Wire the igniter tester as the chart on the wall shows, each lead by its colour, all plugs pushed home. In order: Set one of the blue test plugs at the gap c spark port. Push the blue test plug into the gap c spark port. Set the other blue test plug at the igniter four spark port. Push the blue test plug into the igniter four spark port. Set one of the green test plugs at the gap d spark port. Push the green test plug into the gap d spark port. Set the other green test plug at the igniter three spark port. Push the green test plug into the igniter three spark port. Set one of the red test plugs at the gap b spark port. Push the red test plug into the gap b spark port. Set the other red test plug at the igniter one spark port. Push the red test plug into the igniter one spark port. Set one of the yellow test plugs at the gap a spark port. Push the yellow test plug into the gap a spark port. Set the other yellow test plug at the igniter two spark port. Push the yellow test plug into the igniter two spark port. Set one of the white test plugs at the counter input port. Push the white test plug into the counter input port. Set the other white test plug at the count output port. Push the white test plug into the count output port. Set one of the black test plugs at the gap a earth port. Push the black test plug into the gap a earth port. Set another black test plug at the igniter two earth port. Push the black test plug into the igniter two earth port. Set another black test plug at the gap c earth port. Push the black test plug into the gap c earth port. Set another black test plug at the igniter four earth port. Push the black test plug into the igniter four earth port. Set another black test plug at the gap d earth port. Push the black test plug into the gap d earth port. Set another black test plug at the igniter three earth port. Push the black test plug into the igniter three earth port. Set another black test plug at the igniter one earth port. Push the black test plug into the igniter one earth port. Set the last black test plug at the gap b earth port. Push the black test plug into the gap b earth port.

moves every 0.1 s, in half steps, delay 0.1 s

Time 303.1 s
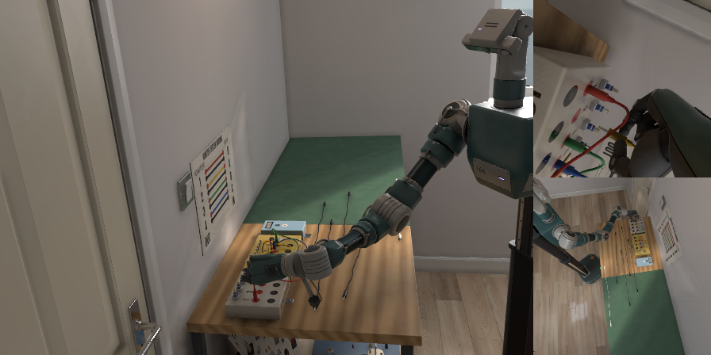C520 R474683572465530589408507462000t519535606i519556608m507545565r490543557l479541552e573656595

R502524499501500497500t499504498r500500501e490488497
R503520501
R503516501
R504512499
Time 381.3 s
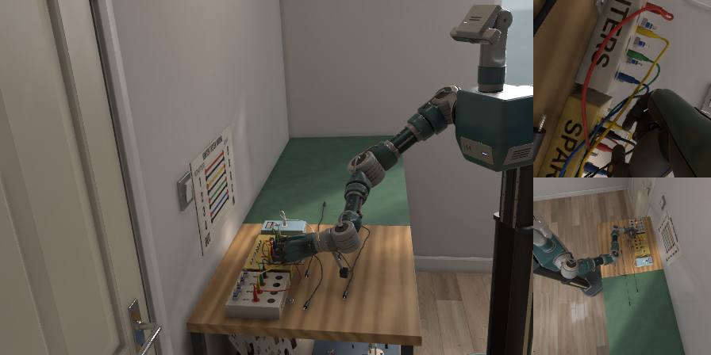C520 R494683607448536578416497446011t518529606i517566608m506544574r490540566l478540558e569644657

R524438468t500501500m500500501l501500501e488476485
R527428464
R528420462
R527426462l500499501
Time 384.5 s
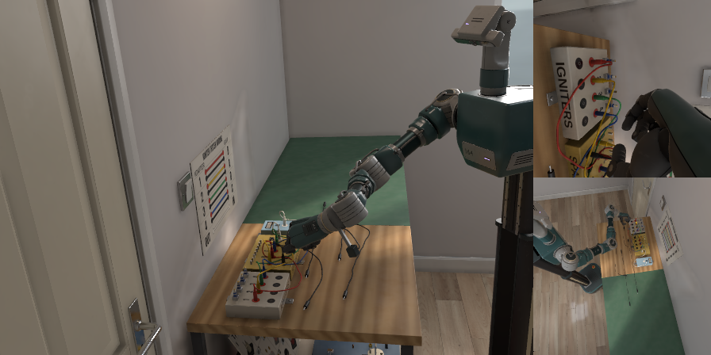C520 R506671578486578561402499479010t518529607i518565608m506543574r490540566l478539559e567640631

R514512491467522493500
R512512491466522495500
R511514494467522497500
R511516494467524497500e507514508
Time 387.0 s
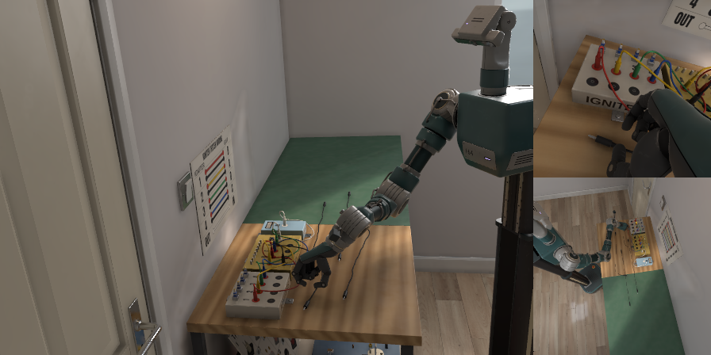C520 R510698566485594470409500542010t518529607i518565608m506543574r490540566l478539559e585664640

R494538489500496500500
R498532494
R499526496
R501520497
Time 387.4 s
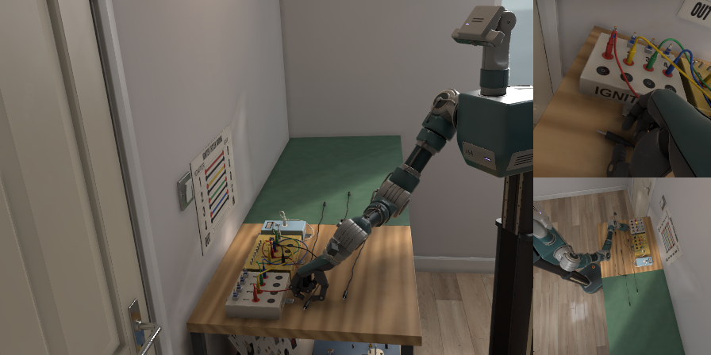C520 R508706565486594470409500541010t518529607i518565608m506543574r490540566l478539559e586664639

R501514497
hold
hold
Ri500499500
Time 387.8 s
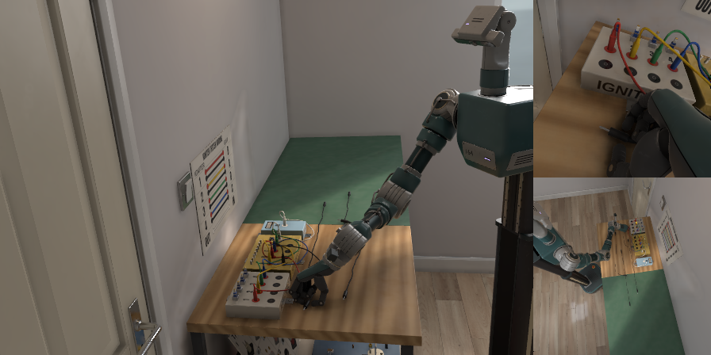C520 R508707565486594469409500541009t518529606i518564608m506543574r490540566l478539559e586664638

hold
R502502499
Rt500502500i500497500
Rt500505500i501495500
hold
Ri501495500
Ri500495500
Rt500501500i500495500
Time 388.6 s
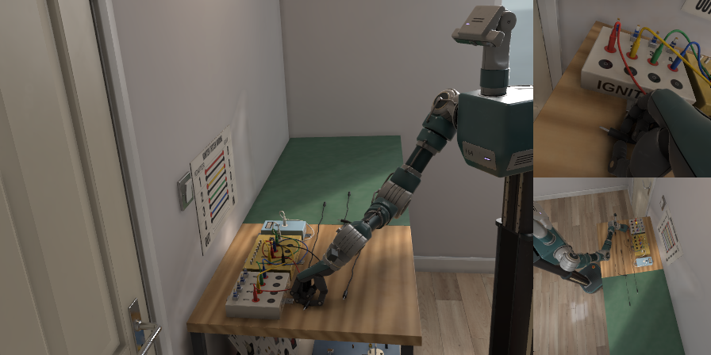C520 R508708565486594469409500541002t518534606i519559608m506543574r490540566l478539559e586664638

Ri499500500
Rt500500499i500499499m500500499
R504502499t500503498i501497498m500500497r500500497l501501498
Rt500504497i501495497
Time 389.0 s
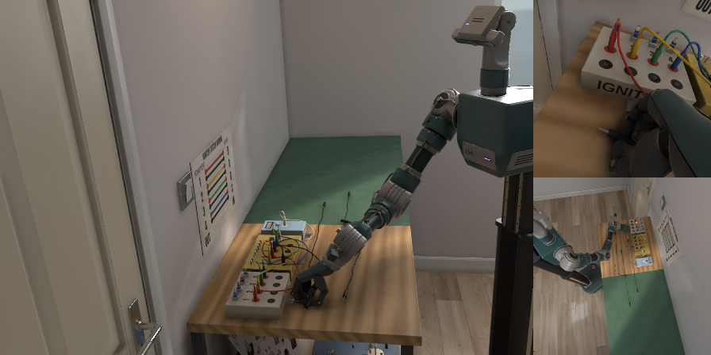C520 R508708565486594470409500541001t518534605i519556607m506544572r490540565l479539558e586664638

Rm500500497r500500497l501501497
Rt500504499i500495499m500500497r500500497
R502502499t500502500i500497500m500500497r500500497l500500498
Rt500501500i500498500m500500497r500500497l500500498
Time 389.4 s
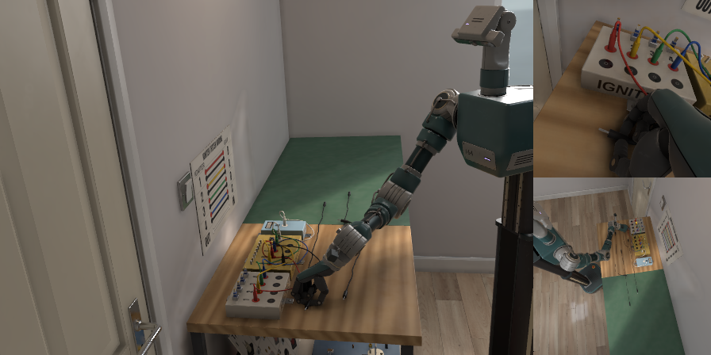C520 R508708565486594470409500541000t518535605i519556607m506544569r490540562l479540556e586664638

Rt500502499i500497499m500500497r500500497l500500498
Rt500503499m500500497l500501498
Rt501504498i501496498m500500497r500501498l500501498
Rm500500497r500501498l500501498
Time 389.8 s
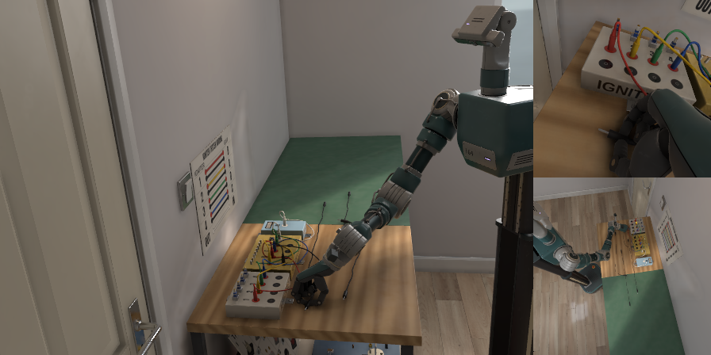C520 R508708565486594470409500541000t518535605i519556607m506544565r490540559l478541553e586664638

Rt500505498i501495498m500501498l500501498
R504500499t500506498i501494498m500501498r500501498
R504494499i501494497
R502484499t501507497i501493497r500501499
R502468499501498502500r500502499
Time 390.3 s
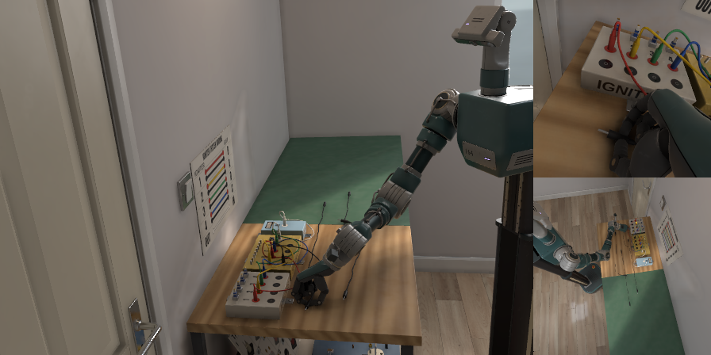C520 R508707565486594470409500541000t518535606i519555607m506545563r490541557l478542551e586664638

R504456499504496500500t501504499i501496499
R504450499514488497500t500503499i500497499m500500501r499501500
R503448497523480493500r499500501l501500501
R505452496529476491500m500500502
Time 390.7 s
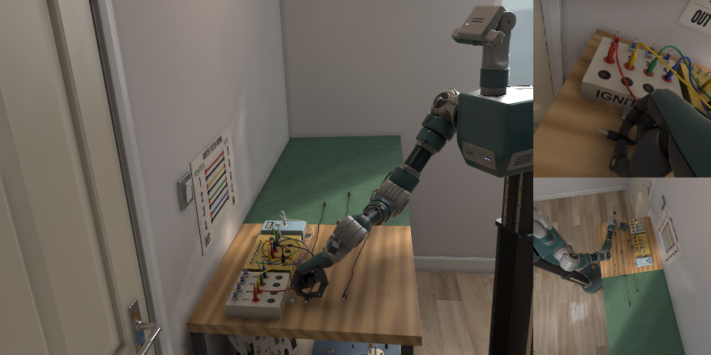C520 R509697565490597477406498533000t517535606i519555608m506545563r490543556l478542551e583661638

R507454495529474491500r500499501l501499501
R507458495530474493500
R506460498530474495500
R507462497531476497500
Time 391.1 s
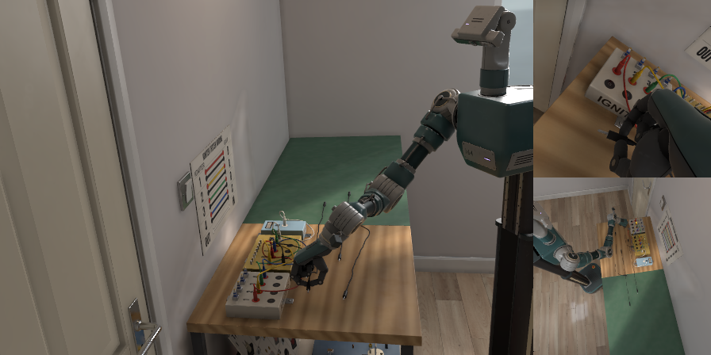C520 R510689565498600497401498515000t517535606i519556608m506545565r490542557l479541552e577655635

R509464495531476497500
R511466494531476497500
R511466494530474500500e479466484
R512468493530474501500
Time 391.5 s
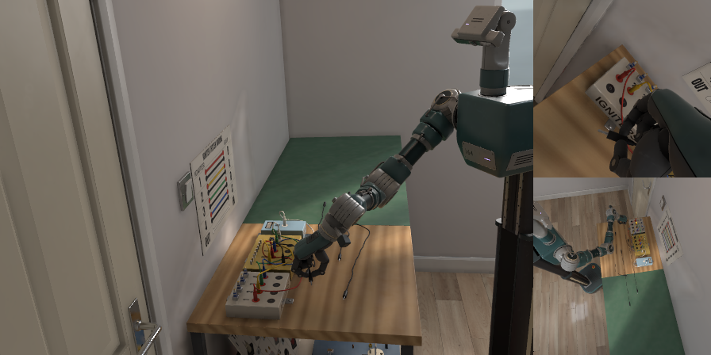C520 R511682565499599516400499500000t517535606i519556608m506545565r490542557l479541552e573648631

R511468494531476503500
R510470492529476504500
R505470492530474506500
R494476496531474508500
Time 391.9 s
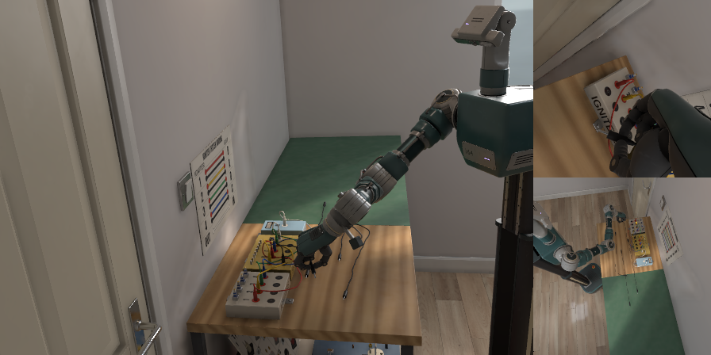C520 R512675564490592539402499479000t517535606i519556608m506545565r490542557l479541552e570643628

R483484500529476508500
R475490503528476511500
R472496504528474511500
R471496502526474514500
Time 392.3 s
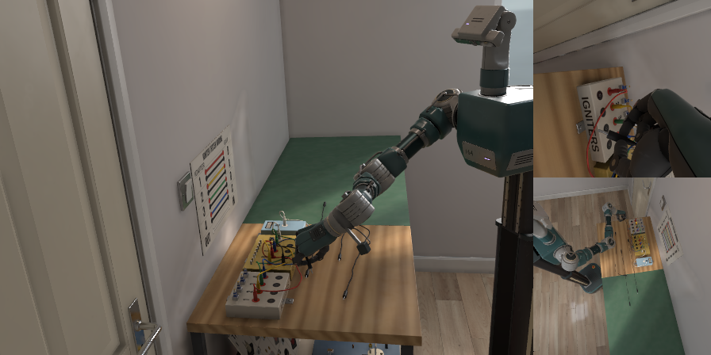C520 R507672565476581554408499461000t517535606i519556608m506545565r490542557l479541552e568639627

R472500504526476514500
R472500504525476516500t501504498
R470500507525474516500i501496498
R470502507525474516500
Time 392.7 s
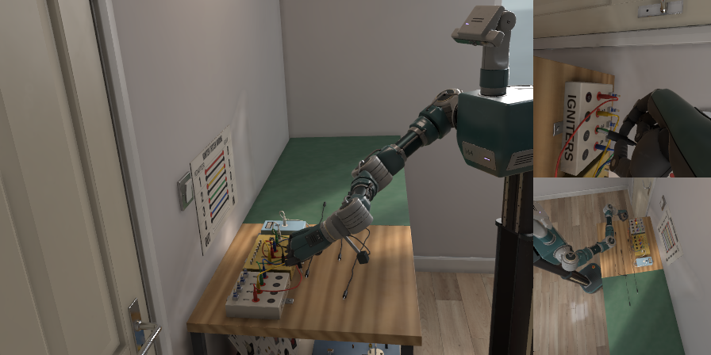C520 R500672566461568562415498447000t518535606i519556608m506545565r490542557l479541552e567638629

R470504505524474519500
R468506506523476521500
R466508506519476523500e490496519
R464510507517474523500
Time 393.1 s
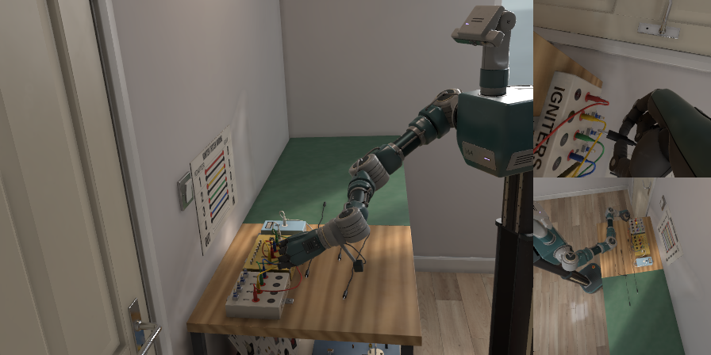C520 R492672568441550564426499433000t518535606i519555608m506545565r490542557l479541552e565637632

R462514508517476523500
R470526507514480520500
R480534503509486514500
R490532502505492507500
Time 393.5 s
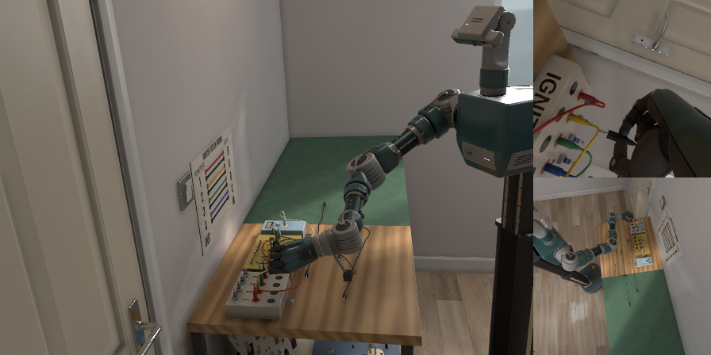C520 R484676569425533558438497422000t518535606i519555608m506545565r490542557l479541552e565639635

R498524501
R503514501
hold
hold
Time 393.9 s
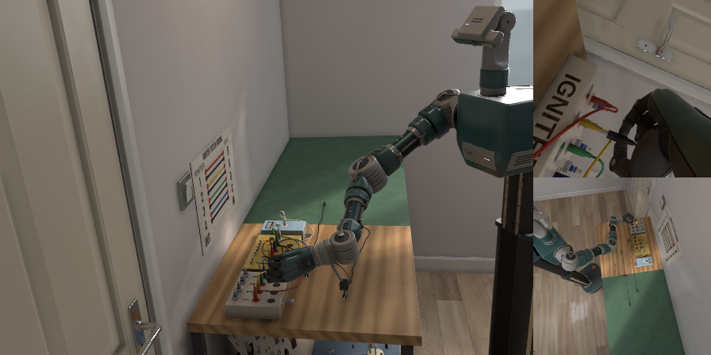C520 R483680569424531557440496420000t518535606i519555608m506545565r490542557l479541552e566640634

R504498499
hold
R504504499
R503516497
R503524497499500503500
R504526499
